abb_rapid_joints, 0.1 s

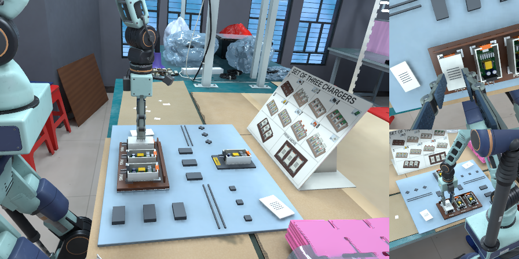R joints -14 26 11 133 -13 22 37, 350 138 90, 0 0 -100, -3 -100 0, 36. Torso joints 350. Base. Camera 290 -722 489, 24 88 -41, 97 -23 8
MoveAbsJ [-13.6,26.3,10.8,132.6,-12.8,22.0,36.9], vmax, fine, tool0;
g_MoveTo 35.8;
Set_torso [349.7];
Set_base [0.0,0.0,0.0];

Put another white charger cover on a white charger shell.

MoveAbsJ [-14.1,26.4,10.8,132.2,-12.7,22.2,37.3], vmax, fine, tool0;
Set_base [-0.1,-0.1,0.0];
